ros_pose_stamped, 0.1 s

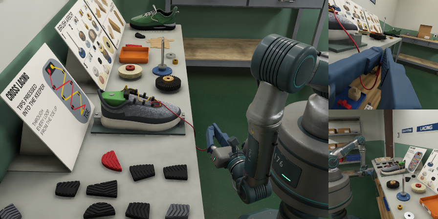R 388 -118 863, 2 -99 12, -99 -4 -11, 4. Base. Camera 849 650 1502, -29 -79 -54, -94 34 2
pose: {position: {x: 0.3878, y: -0.1176, z: 0.8633}, orientation: {x: 0.446, y: -0.488, z: 0.564, w: 0.494}}
gripper: {position: 0.0035}
base: {forward: 0.0000, left: 0.0000, turn_left: 0.000}

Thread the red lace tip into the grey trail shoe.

pose: {position: {x: 0.3924, y: -0.1160, z: 0.9100}, orientation: {x: 0.416, y: -0.549, z: 0.528, w: 0.497}}
gripper: {position: 0.0040}
